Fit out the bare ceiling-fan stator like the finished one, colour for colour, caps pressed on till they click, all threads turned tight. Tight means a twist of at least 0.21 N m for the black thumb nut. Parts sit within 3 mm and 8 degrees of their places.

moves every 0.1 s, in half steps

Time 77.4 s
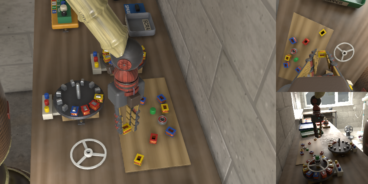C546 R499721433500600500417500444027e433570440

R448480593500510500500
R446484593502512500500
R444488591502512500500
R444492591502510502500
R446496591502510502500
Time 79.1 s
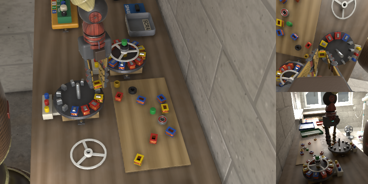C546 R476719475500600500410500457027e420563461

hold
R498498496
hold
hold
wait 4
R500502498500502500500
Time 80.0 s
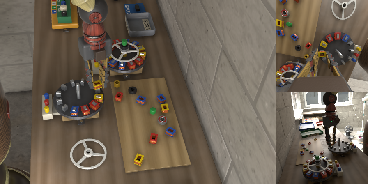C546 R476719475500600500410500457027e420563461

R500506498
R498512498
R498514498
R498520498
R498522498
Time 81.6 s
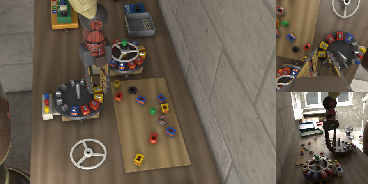C546 R476724475500600500409500458034e424566462

R524454499502516500500
R549462497502534500503
R579478496500550500500
R593498496500558500500
R597514496500562500500
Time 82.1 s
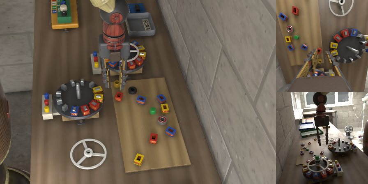C546 R493719474500600500400500494037e427567461

R593520496500562500500
R585524495500558498500
R573526496500552498500
R555524498500538498500
R538518498500522498500
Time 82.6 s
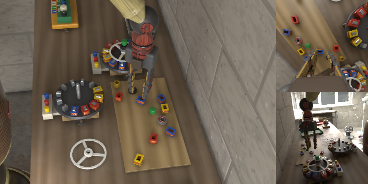C546 R512726474499600500407499536037e441578461

R518510498
R506502499500502498500
hold
hold
hold
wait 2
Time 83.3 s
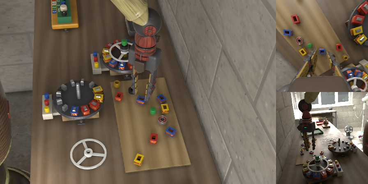C546 R514727473500600500408500538037e443581461

hold
R498510500
R498524500
R496534500
R498532498500502500485
R498522498
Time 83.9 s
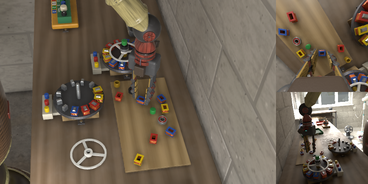C546 R514734474499600500408499539037e446585461

R498512498
hold
hold
hold
hold
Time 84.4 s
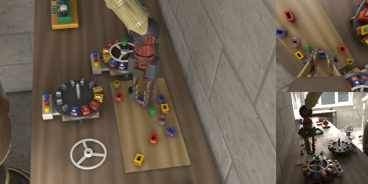C546 R514735473500600500408499539028e446586461

hold
hold
R496478500500498500500
R490458501500492498500
R472444503500472498500
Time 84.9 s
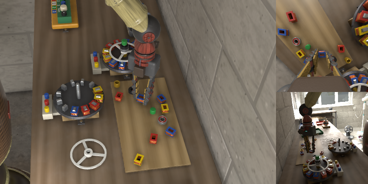C546 R513732474500600500407500537027e444583461

R447444506500450500500
R432448511500434502500
R424452512500426502500
R418460511500422502500
R416464511500422502500
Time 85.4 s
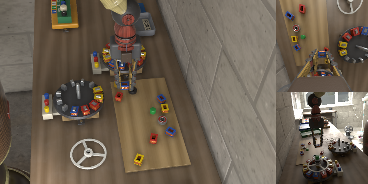C546 R497720476501600500402501482027e431570462

R416472513500422502500
R416478513500422502500
R418492511500428502500
R427502510500436500500
R441512508500454502500
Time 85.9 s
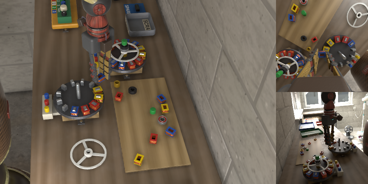C546 R478716480500600500428500430027e418562463

R457516506500470502500
R476512501
R490504499502496500500
hold
hold
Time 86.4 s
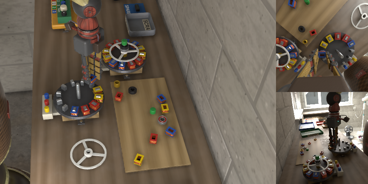C546 R471719481500600500443500418027e417562464

hold
hold
R498498498
hold
hold
R498496498
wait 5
R498502498
R498508498
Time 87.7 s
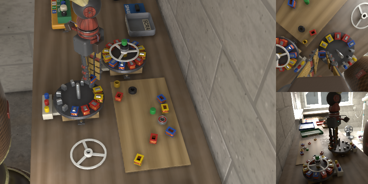C546 R471720481500600500443500418027e417562464

R498514498
R498514498
R498520498
R498522498
R498518498
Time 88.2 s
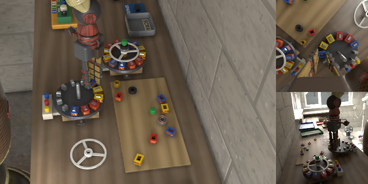C546 R471725481500600500443500418027e420565465

R498510498500500498510
R498502498500500498506
R498498498500500500500
hold
hold
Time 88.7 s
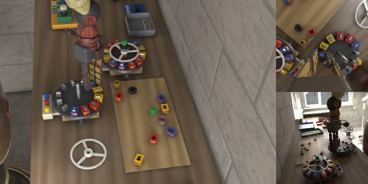C546 R471727481500600500443500418034e421566466

hold
hold
hold
R498478498
R503460494500502500500
R528454481500516500503
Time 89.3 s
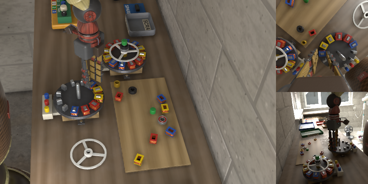C546 R471723481500600500442500418034e419564465

R554466463500532500500
R582480448500548500500
R593492441500560500500
R593500439500566500500
R591502441500568500500
